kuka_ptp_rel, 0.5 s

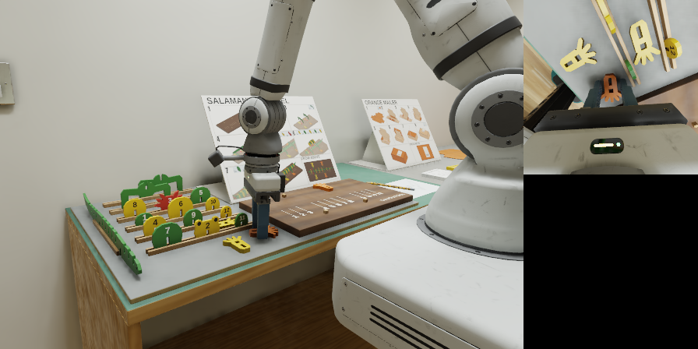R joints -19 30 135 0 15 -47, 406 119 22, 0 0 -100, 91 -42 0, 33. Torso joints 546. Base. Camera -97 521 293, 76 -61 -24, -62 -78 2

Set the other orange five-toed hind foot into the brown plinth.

PTP_REL {A1 0.00, A2 0.05, A3 -0.04, A4 -0.18, A5 -0.02, A6 0.15}
GRIP(0.2)
